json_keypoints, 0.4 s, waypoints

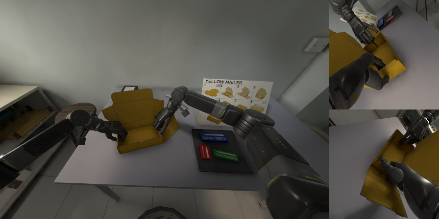R 519 -154 59, 2 -23 -97, -3 97 -23, 0, tips 65 95 79, 23 80 105, 5 84 111, -14 78 106, -32 69 91. L 511 115 40, 3 -8 -100, -3 100 -9, 8, tips 16 -34 122, 22 -57 123, 6 -57 122, -10 -43 55, -22 -41 52. Base. Head -15 36. Camera 128 -21 563, 72 -21 -66, -25 -97 3
{"right": {"points": [516.2, -126.4, 176.2, 519.3, -163.9, 61.8, 518.7, -144.4, 57.2], "thumb": [64.7, 95.4, 79.4], "index": [22.9, 80.5, 105.0], "middle": [4.7, 84.1, 110.9], "ring": [-13.6, 78.3, 106.2], "little": [-31.6, 69.0, 91.4]}, "left": {"points": [507.7, 124.8, 159.5, 510.3, 128.6, 38.8, 511.1, 100.8, 41.2], "thumb": [16.4, -34.1, 121.8], "index": [22.3, -57.1, 123.1], "middle": [6.3, -57.0, 121.7], "ring": [-9.9, -43.3, 54.9], "little": [-21.6, -41.0, 51.6]}, "base": [0.0, 0.0, 0.000], "head": [-0.254, 0.621]}

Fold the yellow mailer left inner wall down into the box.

{"right": {"points": [517.1, -125.1, 166.7, 517.1, -166.3, 53.5, 516.4, -147.0, 48.3], "thumb": [65.4, 96.5, 78.8], "index": [24.6, 82.7, 107.1], "middle": [4.7, 83.9, 110.9], "ring": [-14.7, 80.0, 107.4], "little": [-31.6, 68.9, 91.4]}, "left": {"points": [510.0, 109.1, 135.9, 509.8, 123.2, 16.3, 510.5, 102.2, 15.6], "thumb": [19.1, -60.6, 110.7], "index": [21.5, -48.1, 119.4], "middle": [5.5, -50.1, 118.4], "ring": [-9.9, -42.4, 57.0], "little": [-21.7, -42.0, 50.6]}, "base": [0.1, -0.5, 0.000]}
